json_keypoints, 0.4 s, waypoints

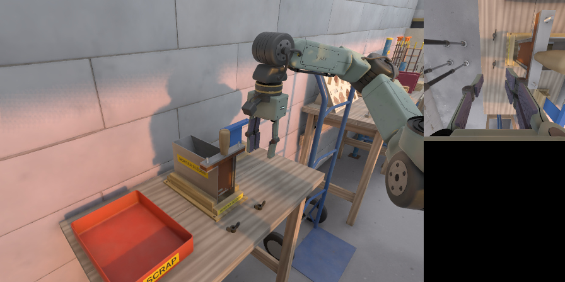R 558 55 224, 0 0 -100, 100 1 0, 44. Base. Camera 252 545 527, 64 -63 -45, -70 -71 0
{"arm": {"points": [558.2, 54.4, 343.9, 526.3, 54.6, 223.9, 590.6, 54.9, 224.0]}, "base": [0.0, 0.0, 0.000]}

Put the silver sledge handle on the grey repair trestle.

{"arm": {"points": [604.7, 78.6, 411.4, 572.2, 78.8, 291.5, 636.4, 79.1, 291.3]}, "base": [0.0, -0.2, 0.000]}
